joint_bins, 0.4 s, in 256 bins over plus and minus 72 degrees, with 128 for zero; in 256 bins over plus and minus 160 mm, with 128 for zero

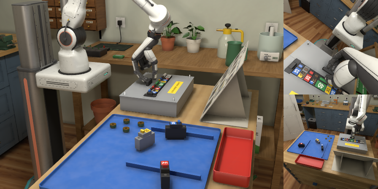R joints -3 12 117 -23 82 159, 473 -2 108, 32 -1 -95, -95 0 -32, 24, tips 21 43 176, 34 89 178, 9 89 178, -14 57 94, -30 55 85. Torso joints 578. Base. Camera 953 -1416 599, -32 88 -36, 94 34 -2

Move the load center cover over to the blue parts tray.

128 130 129 129 124 129 45 128 128 128 128 129 129 128 128 128 128 128 128 128 128 128 128 128 128 128
